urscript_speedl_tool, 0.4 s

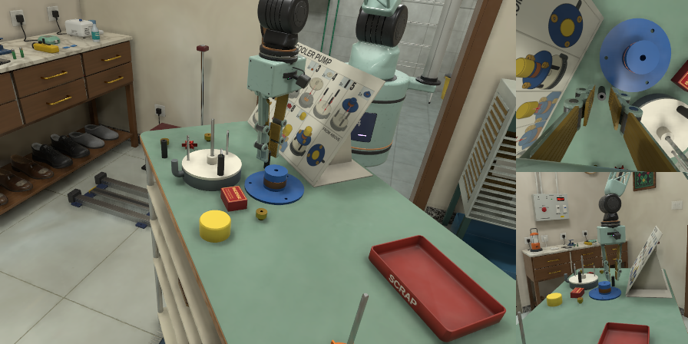R 62 443 878, 0 100 0, -68 0 -74, 30. Camera 499, 4 50 86, 100 -8 0

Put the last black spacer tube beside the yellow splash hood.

speedl(in_tool([-0.001, 0.042, -0.155, 0.00, 0.00, 0.00]), a=5)
rq_move(212)
